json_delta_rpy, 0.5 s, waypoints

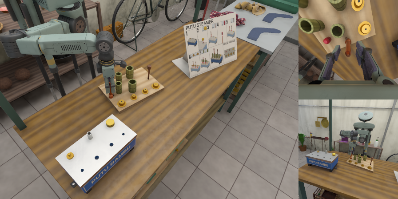R 630 -99 103, 0 0 -100, 82 -57 0, 45. Base. Camera 1187 -515 781, -39 53 -75, 76 65 7

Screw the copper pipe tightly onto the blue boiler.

{"arm": {"position": {"x": 0.3, "y": -0.1, "z": -50.5}, "grip": 0.14}}
